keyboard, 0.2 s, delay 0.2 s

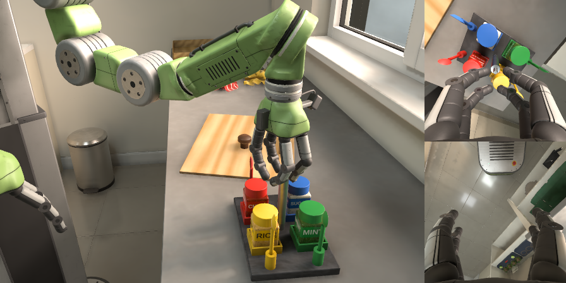R -317 371 410, 0 100 0, 76 0 65, 126, tips 18 -74 147, 18 74 147, -18 74 147, -18 -74 147. L 112 354 557, 0 100 0, 54 0 -84, 21, tips 20 20 146, 18 -17 146, -18 -11 146, -18 12 145. Base. Camera 508, -1 46 89, 100 2 0

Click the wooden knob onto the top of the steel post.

L> a2 r5 w34 q6 z17 thumb 0 8 0 index 0 -7 0 middle 0 -9 0 ring 0 8 0
